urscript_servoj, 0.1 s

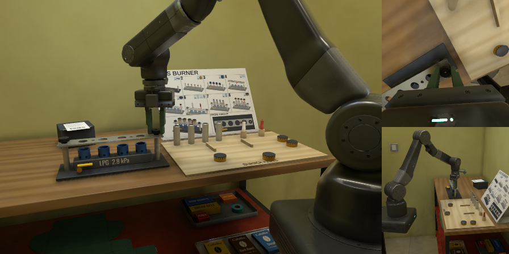R joints -52 43 76 0 61 63, 450 393 106, 0 0 -100, -19 -98 0, 26. Torso joints 435. Base. Camera -409 337 325, 97 -6 -24, -6 -100 -1
servoj([-0.9055, 0.7442, 1.3246, 0.0013, 1.0688, 1.0974])
rq_move(194)
set_torso([0.435])
set_base([0.000, 0.000, 0.0000])

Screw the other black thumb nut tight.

servoj([-0.9050, 0.7440, 1.3246, 0.0007, 1.0697, 1.3647])
rq_move(212)
set_base([0.000, 0.000, -0.0002])
